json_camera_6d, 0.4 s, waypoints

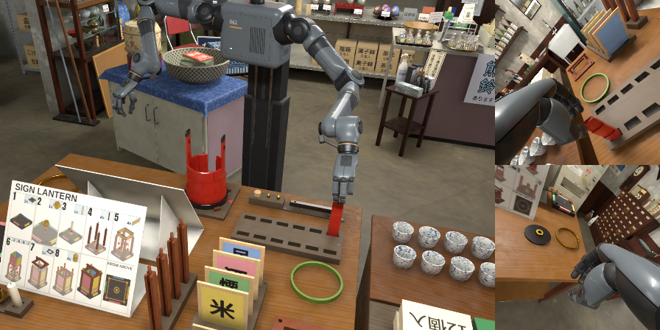R -510 -225 1756, -4 86 51, -74 32 -59, 17, tips 17 30 123, 25 64 125, 6 63 125, -13 40 67. L 293 99 1323, 6 90 43, 27 -44 86, 22, tips 17 -28 123, 25 -66 124, 6 -66 125, -13 -40 67. Base. Camera 938, 4 -86 -51
{"right": {"position": [-0.510, -0.225, 1.756], "rotation": [0.675, 0.403, -0.618, -0.736, 0.322, -0.595], "gripper": 0.017, "thumb": [0.017, 0.030, 0.123], "index": [0.025, 0.064, 0.125], "middle": [0.006, 0.063, 0.125], "ring": [-0.013, 0.040, 0.067]}, "left": {"position": [0.293, 0.099, 1.323], "rotation": [-0.962, -0.062, 0.267, 0.267, -0.435, 0.860], "gripper": 0.022, "thumb": [0.017, -0.028, 0.123], "index": [0.025, -0.066, 0.124], "middle": [0.006, -0.066, 0.125], "ring": [-0.013, -0.040, 0.067]}, "base": [0.000, 0.000, 0.000]}

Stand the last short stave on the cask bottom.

{"right": {"position": [-0.510, -0.225, 1.756], "rotation": [0.675, 0.403, -0.618, -0.736, 0.322, -0.595], "gripper": 0.017, "thumb": [0.017, 0.030, 0.123], "index": [0.025, 0.064, 0.125], "middle": [0.006, 0.063, 0.125], "ring": [-0.013, 0.040, 0.067]}, "left": {"position": [0.292, 0.121, 1.337], "rotation": [-0.962, -0.061, 0.268, 0.267, -0.435, 0.860], "gripper": 0.022, "thumb": [0.017, -0.028, 0.123], "index": [0.025, -0.066, 0.124], "middle": [0.006, -0.066, 0.124], "ring": [-0.013, -0.040, 0.066]}, "base": [0.000, 0.000, 0.000]}
